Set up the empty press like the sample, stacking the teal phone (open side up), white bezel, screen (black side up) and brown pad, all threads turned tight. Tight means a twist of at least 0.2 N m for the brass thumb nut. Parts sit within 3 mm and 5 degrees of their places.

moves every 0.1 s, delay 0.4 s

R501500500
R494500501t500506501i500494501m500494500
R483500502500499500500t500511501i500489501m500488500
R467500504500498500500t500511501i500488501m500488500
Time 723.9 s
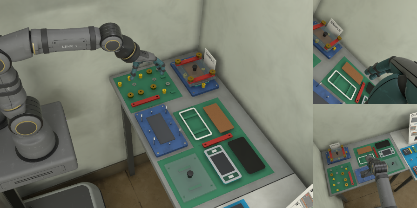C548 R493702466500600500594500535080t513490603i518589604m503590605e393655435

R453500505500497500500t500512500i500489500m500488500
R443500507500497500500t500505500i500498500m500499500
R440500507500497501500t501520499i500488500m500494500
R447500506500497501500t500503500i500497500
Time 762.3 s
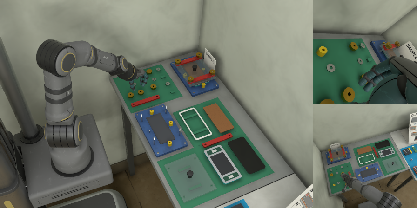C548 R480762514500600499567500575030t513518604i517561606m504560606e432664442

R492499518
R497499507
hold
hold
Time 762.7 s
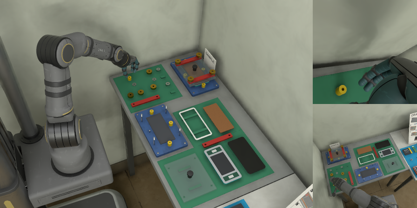C548 R472761532500600500555500583030t513518604i517561606m504560606e428667453

hold
hold
hold
R502499498
hold
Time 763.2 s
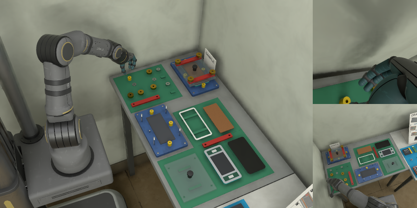C548 R470761535500600500552500585030t513518604i517561606m504560606e428668456

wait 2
R501506499
R502513500
R502522500
R502526501
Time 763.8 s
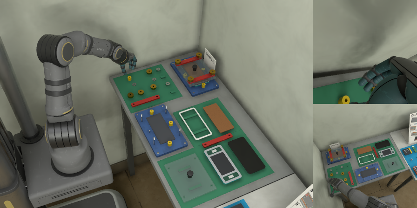C548 R470761535500600500552500585030t513518604i517561606m504560606e428668456

R502524500
R502518500
R501509499
hold
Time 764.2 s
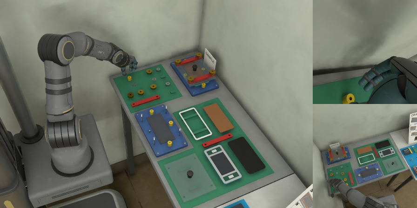C548 R471766535500600500552500585030t513518604i517561606m504560606e428670458

R501500499
hold
hold
Rt500502500i500496499m500496499
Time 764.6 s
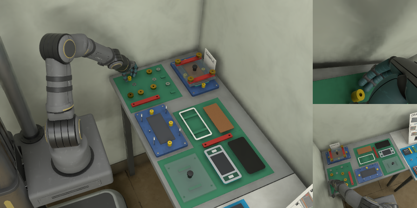C548 R471772535500600500552500585030t513518604i517561606m504560606e427673463

Rt500505500i500493499m500494499
Ri500494500
Rt500504500i500496500m500495500
Rt500504500i500496500m500496500
Ri500495500m500496500
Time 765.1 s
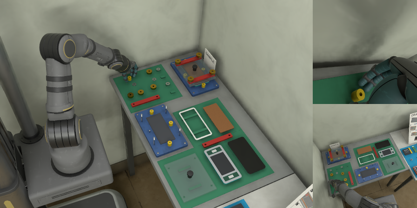C548 R471772535500600500552500585029t513518604i517560606m504560605e427673463

Rt499504500m500496500
Rt499504500i500495500m500496500
Rt500504500i500495500m500496500
Rt500499500i500499500m500496500
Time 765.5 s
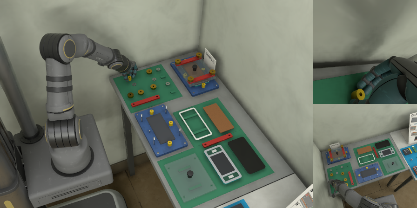C548 R471772535500600500552500585017t513523604i517553605m504553605e427673463

Rt501504499i500498499m500500499
Rt501508498i500496498m500500499
R500498499t501511497i500495498m500500499
R501490498t501509497m500498499
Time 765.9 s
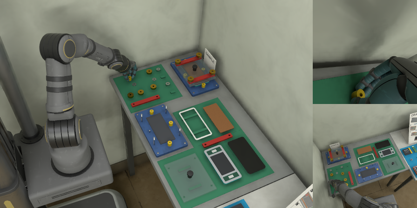C548 R471772535500600500552500585011t512526605i517549606m504549605e427673463

R502480495i500494498m500497499e481497494
R506473482500503500500
R511471466500507500500i499493498
R516477450500515500500t501508498
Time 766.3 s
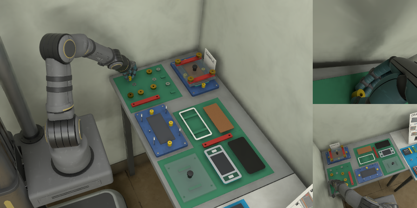C548 R471772535500600500552500585009t513527604i518549605m503549605e427673463

R519486441500523500500
R520492437499530500500t501509498
R517493448499527500500
R510495470500517500500e476505497
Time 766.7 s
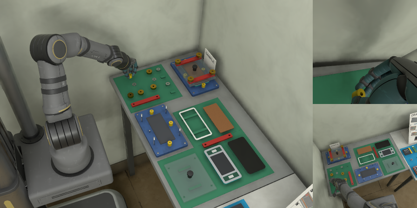C548 R473764530500600500555500583008t513528604i518548605m503549605e421670458

R505497489e491502499
Re498501500
hold
hold
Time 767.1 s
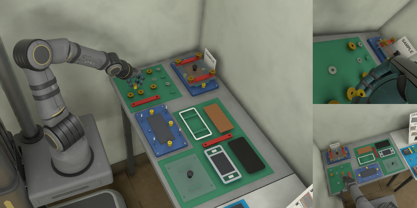C548 R479760509499600500578501563008t513528604i518548606m503548605e411668450

hold
R501500499e506496496
Re512493492
Re516491490
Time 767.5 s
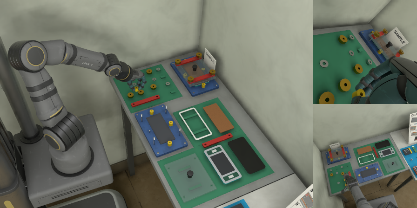C548 R480759507499600500581500558008t512528604i518548606m503549605e408669450

Re515492490
Re514494491
Re513495491
Re513495492
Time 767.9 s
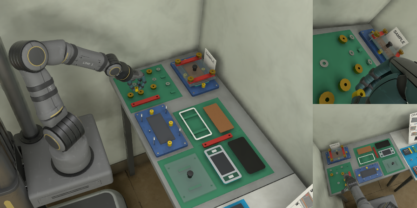C548 R480759506500600500581500558008t512528604i518548606m503549605e410668449

Re513495492
Re512496492
R502500496500504500500
R503500491500509500500e493501501
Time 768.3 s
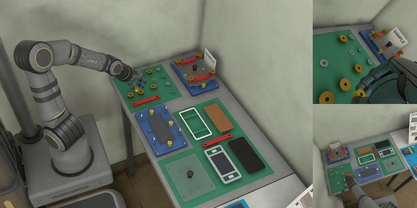C548 R480759506500600500581500558008t512528604i518548606m503549605e415666445

R505500485500514500500e485503503
R506500480500516500500e483504503
R508500475499518500500e481505503
R509500471499519500500
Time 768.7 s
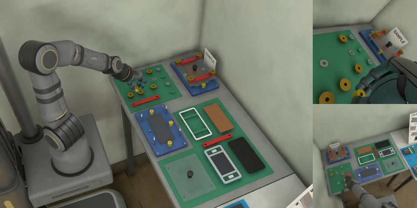C548 R480759506499600500582500557008t512528604i518548606m503549605e419664443

R511500468499520500500
R511500466500521499500
R511500465500521499500e487505503
R511500465500522500500e492503502
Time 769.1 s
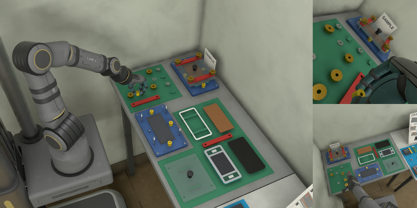C548 R482760500499600500591500541008t512528604i518548606m503549605e414665444

R512501465500522500500e499501501
R512501466499522500500e501500501
R511501466499522500500e502500502
R511500466499522500500e502501504
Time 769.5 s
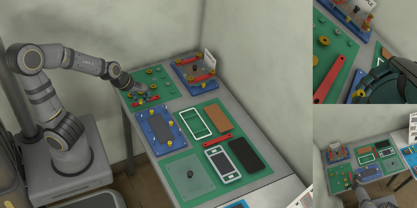C548 R486760488500600500599500517008t512528604i518548606m503549605e407668445

R511501466500521500500
R511503465499520500500t494510497i500492497m500498500
R509505471500519500500t495508498i500494498
R507507478499518500500
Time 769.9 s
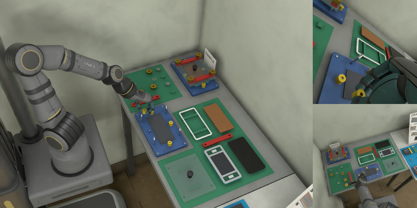C548 R490760476500600500599500489008t512528604i518548606m503549605e408668445

R505508487500516500500t499506498i499496498m501496498
R503509493500514500500i499496499
R502506498500509500500
R501503499t501507498i500497499
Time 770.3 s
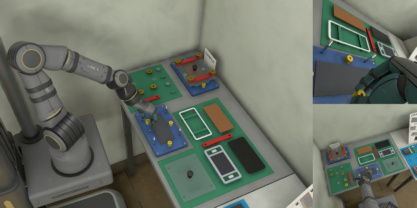C548 R493761464500600500593500464008t513528604i518547605m503549606e409668448

hold
hold
hold
hold
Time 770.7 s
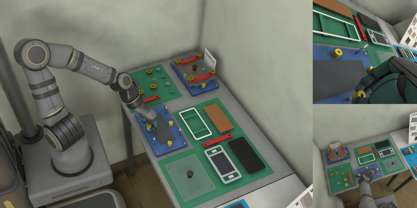C548 R494764461500600500585500448009t512527604i517547605m504549605e411670454

R500500500
hold
hold
R501500500
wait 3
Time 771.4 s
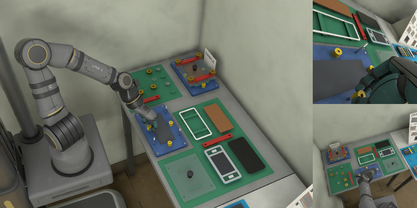C548 R494764461500600500585500447009t512527604i518547605m504549605e411670454

R502500500
R503501501
R503503501t502507498m500495498
R502505500
R501506499
R501506499
R501506500
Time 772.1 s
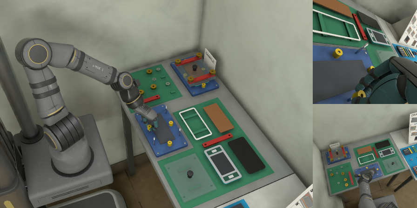C548 R495764461500600500585500447009t512527604i518547605m504549605e411670455

R501506500
R501506500
R500506499t499508498
R500506500
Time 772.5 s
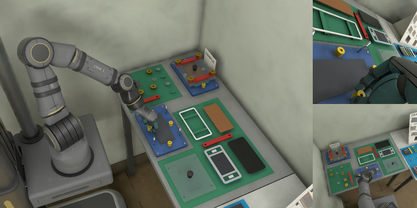C548 R495767461500600499585500447008t514527604i518547605m504548605e412671456

R501505500
R501504500
hold
hold
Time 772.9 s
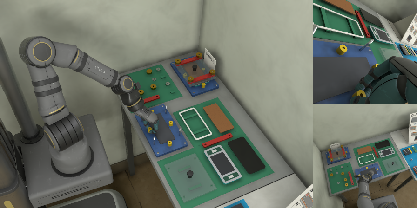C548 R495769461500600499585500447008t514527604i518547605m504548605e413671458

Rt500509498m500495498
Rt500510497i499496498m500495497e507495494
Ri499496499e513490487
Re519486481
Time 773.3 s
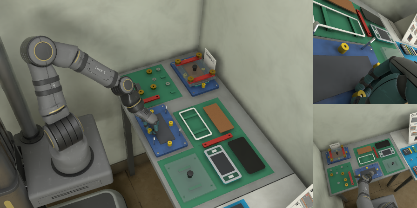C548 R495770461500600500585500447008t513527605i518547605m504548605e413672459

Rt500509498e521486479
Rt500510497e523487478
Rt500505499i500498499m500497499e519490481
R501500500t500500499i500500499m500500501
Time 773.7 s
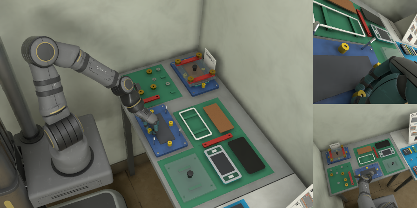C548 R495770461500600499585500447008t513527604i517547605m503548604e415670457

R501499500t500499500i500501500m500501500
Rt500499500i500502500m500502500
R502492499t500498500i500502500m500502499
R503482499501500500500t500498500i500503500m500503500e509491469
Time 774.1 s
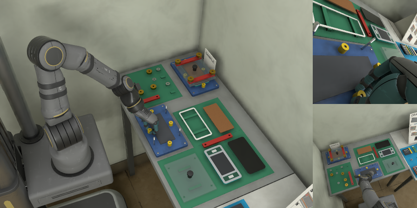C548 R495770461500600500585500447008t513527605i517547605m503548605e423666450

R512477493501499500500t500492500i500511500m500509500e516489460
R525480483500497500500t500488500i500516501m500514501e518493468
R539486474499494500500t500484500i500519501m501517501
R547492470499489500500t500482500i500519500m501518500
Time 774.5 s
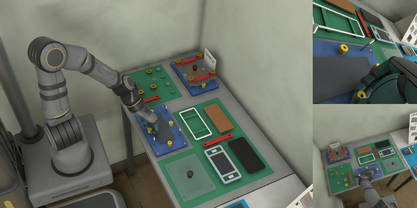C548 R495768462500600500585500447013t512524605i517549605m503551605e424665448

R551496469500484500500t500481500i500518500m501519500
R552499468501480500500t500481499i500515500m500519500
R551499468501478499500i500511499m500514499
R551499469500476499500i500507498m500508499
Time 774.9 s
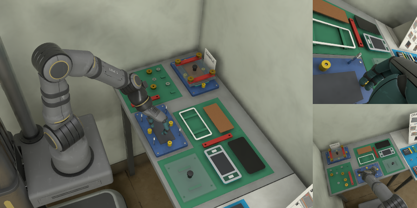C548 R505761456500600500588500452042t512511605i517567606m503566606e430662436

R551499469500475499500i500504499
R551499469500475499500m500501500e529526446
R552499468500475499500
R552498468500475499500
